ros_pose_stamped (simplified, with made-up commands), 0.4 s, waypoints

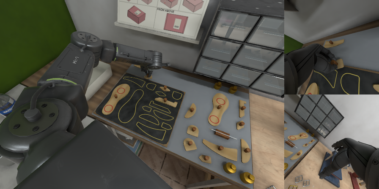R 398 -340 292, 33 9 -94, 91 24 34, 81, tips 13 -10 103, 18 89 104, 3 90 105, -11 90 102, -24 88 86. L 578 392 69, 0 1 -100, -53 -85 0, 10, tips 12 -27 105, 21 -49 106, 5 -49 105, -8 -35 47, -18 -35 42. Base. Head 40 52. Camera 110 48 614, 47 40 -79, 64 -77 0
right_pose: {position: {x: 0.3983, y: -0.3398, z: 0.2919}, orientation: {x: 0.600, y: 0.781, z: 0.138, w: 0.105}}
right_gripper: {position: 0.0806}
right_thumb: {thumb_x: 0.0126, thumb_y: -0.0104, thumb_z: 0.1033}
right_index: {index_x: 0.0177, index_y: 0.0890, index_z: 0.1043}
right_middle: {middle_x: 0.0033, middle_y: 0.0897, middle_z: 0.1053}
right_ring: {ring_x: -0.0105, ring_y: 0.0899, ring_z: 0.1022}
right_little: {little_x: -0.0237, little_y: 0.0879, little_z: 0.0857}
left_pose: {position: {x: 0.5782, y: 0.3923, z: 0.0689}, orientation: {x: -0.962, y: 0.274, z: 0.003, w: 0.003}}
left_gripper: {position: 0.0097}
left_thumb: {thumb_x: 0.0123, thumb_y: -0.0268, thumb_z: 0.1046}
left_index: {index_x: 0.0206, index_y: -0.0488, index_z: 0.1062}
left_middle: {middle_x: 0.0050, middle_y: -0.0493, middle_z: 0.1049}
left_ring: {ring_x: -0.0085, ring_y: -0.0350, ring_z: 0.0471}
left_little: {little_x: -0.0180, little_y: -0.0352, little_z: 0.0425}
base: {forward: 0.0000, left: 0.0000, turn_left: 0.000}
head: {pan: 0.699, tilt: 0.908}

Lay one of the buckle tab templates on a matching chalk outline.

right_pose: {position: {x: 0.3989, y: -0.3398, z: 0.2919}, orientation: {x: 0.600, y: 0.781, z: 0.138, w: 0.106}}
right_thumb: {thumb_x: 0.0125, thumb_y: -0.0103, thumb_z: 0.1033}
right_ring: {ring_x: -0.0106, ring_y: 0.0899, ring_z: 0.1022}
left_pose: {position: {x: 0.5361, y: 0.3333, z: 0.0699}, orientation: {x: -0.786, y: 0.618, z: 0.001, w: -0.002}}
left_gripper: {position: 0.0000}
left_thumb: {thumb_x: 0.0135, thumb_y: -0.0373, thumb_z: 0.1018}
left_index: {index_x: 0.0189, index_y: -0.0417, index_z: 0.1040}
left_middle: {middle_x: 0.0050, middle_y: -0.0459, middle_z: 0.1034}
left_ring: {ring_x: -0.0086, ring_y: -0.0352, ring_z: 0.0469}
left_little: {little_x: -0.0174, little_y: -0.0344, little_z: 0.0429}
base: {forward: 0.0000, left: -0.0001, turn_left: 0.000}
